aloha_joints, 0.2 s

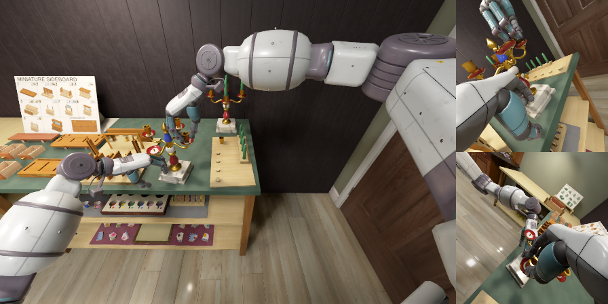R joints 131 47 -101 97 118 -55 -35, 740 -108 226, 0 -1 -100, 22 98 -1, 14, tips 22 41 153, 34 75 154, 8 75 154. L joints 65 28 -31 94 79 -65 -42, 770 41 43, 13 -34 -93, -30 88 -36, 61, tips 22 -17 153, 30 -99 154, 6 -99 154. Torso joints 420. Base. Head -24 40. Camera 217 -36 563, 71 -32 -64, -41 -91 0
[1.138, 0.497, -0.544, 1.637, 1.385, -1.132, -0.727, 0.51, 0.022, -0.017, 0.153, 0.030, -0.099, 0.154, 0.006, -0.099, 0.154, 2.284, 0.812, -1.768, 1.691, 2.061, -0.963, -0.611, 0.11, 0.022, 0.041, 0.153, 0.034, 0.075, 0.154, 0.008, 0.075, 0.154, 0.420, 0.000, 0.000, 0.000, -0.422, 0.690]

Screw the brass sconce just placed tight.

[1.149, 0.492, -0.566, 1.615, 1.369, -1.153, -0.716, 0.49, 0.022, -0.017, 0.153, 0.030, -0.099, 0.154, 0.006, -0.092, 0.156, 2.380, 0.837, -1.881, 1.800, 1.843, -0.808, -0.149, 0.00, 0.024, 0.061, 0.146, 0.032, 0.066, 0.151, 0.008, 0.066, 0.150, 0.418, 0.000, 0.000, 0.000, -0.422, 0.690]
